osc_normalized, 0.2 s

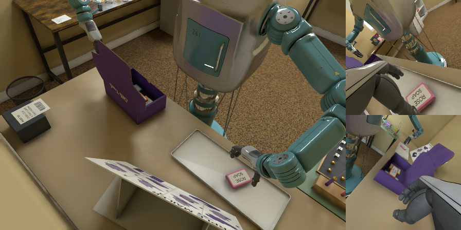R 387 -385 136, 0 0 -100, 30 95 0, 26, tips 15 26 125, 21 67 126, 4 68 125. L 393 402 83, 0 -1 -100, 44 90 -1, 96, tips 16 9 124, 21 -103 125, 4 -105 125. Base. Camera 876 433 790, -52 -39 -76, -66 75 8

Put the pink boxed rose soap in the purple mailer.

[0.000, 0.000, 0.000, 0.000, 0.000, 0.000, 0.46, 0.000, 0.000, 0.000, 0.000, 0.000, 0.000, 0.000, 0.000, 0.000, 0.004, 0.000, -0.131, 0.004, -0.003, -0.007, -0.55, 0.000, -0.032, 0.001, 0.000, 0.037, 0.001, 0.000, 0.060, 0.001, 0.000, 0.000, 0.000]
